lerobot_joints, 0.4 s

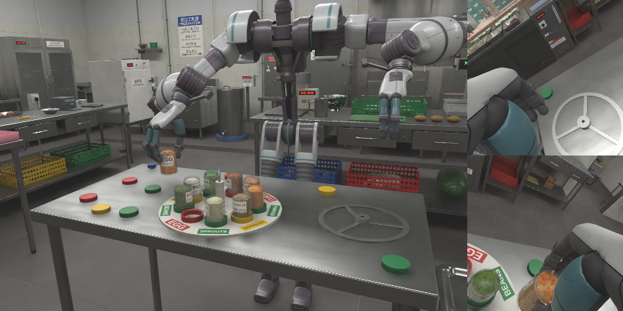R joints 57 35 -47 105 19 -98 70, 734 -193 165, 0 0 -100, 87 -49 0, 45, tips 21 26 153, 30 92 155, 6 90 154. L joints 72 87 -69 123 57 -54 47, 578 440 247, 1 0 -100, -100 -1 -1, 75, tips 21 -10 153, 30 -106 155, 6 -106 155. Torso joints 539. Base. Camera 1666 423 445, -89 -37 -25, -38 92 -3
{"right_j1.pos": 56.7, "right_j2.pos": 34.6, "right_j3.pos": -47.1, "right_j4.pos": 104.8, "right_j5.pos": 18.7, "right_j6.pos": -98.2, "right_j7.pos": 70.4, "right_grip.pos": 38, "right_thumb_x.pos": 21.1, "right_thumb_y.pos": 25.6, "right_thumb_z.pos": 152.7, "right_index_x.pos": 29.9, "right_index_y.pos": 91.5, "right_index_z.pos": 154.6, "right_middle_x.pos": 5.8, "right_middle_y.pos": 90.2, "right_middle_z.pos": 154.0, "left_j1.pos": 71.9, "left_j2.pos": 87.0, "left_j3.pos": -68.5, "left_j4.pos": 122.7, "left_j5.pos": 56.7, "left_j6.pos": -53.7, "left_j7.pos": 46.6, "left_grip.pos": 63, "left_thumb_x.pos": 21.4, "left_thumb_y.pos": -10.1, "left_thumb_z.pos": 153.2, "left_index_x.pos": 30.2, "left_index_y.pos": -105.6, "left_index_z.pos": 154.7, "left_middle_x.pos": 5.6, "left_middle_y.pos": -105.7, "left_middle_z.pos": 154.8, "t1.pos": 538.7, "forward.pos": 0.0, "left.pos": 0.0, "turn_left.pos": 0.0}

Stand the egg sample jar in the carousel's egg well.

{"right_j1.pos": 62.5, "right_j2.pos": 25.1, "right_j3.pos": -50.9, "right_j4.pos": 93.7, "right_j5.pos": 17.0, "right_j6.pos": -94.4, "right_j7.pos": 67.4, "right_grip.pos": 26, "right_thumb_x.pos": 25.0, "right_thumb_y.pos": 59.1, "right_thumb_z.pos": 142.9, "right_index_x.pos": 29.1, "right_index_y.pos": 67.5, "right_index_z.pos": 148.6, "right_middle_x.pos": 6.5, "right_middle_y.pos": 80.1, "right_middle_z.pos": 151.1, "left_j1.pos": 71.8, "left_j2.pos": 87.0, "left_j3.pos": -68.6, "left_j4.pos": 122.7, "left_j5.pos": 56.7, "left_j6.pos": -53.5, "left_j7.pos": 46.6, "left_grip.pos": 64, "left_thumb_x.pos": 20.8, "left_thumb_y.pos": -9.9, "left_thumb_z.pos": 153.2, "left_index_x.pos": 30.1, "left_index_y.pos": -106.3, "left_index_z.pos": 154.6, "left_middle_x.pos": 5.6, "left_middle_y.pos": -105.9, "left_middle_z.pos": 154.9, "t1.pos": 539.2, "forward.pos": 0.0, "left.pos": 0.0, "turn_left.pos": 0.0}
